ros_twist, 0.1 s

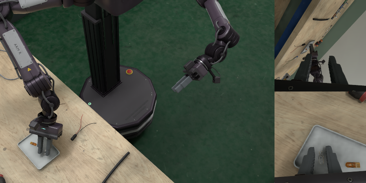R 291 -663 26, 30 -54 -79, -87 -49 0, 21. L 520 -173 177, -11 -93 -35, 53 -35 77, 32. Camera 854 -784 1142, -37 42 -83, 72 69 3

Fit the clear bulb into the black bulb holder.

right_twist: {linear: {x: 0.003, y: -0.007, z: -0.015}, angular: {x: 0.00, y: 0.00, z: 0.00}}
right_gripper: {position: 0.021}
left_twist: {linear: {x: 0.000, y: 0.000, z: 0.000}, angular: {x: 0.00, y: 0.00, z: 0.00}}
left_gripper: {position: 0.032}
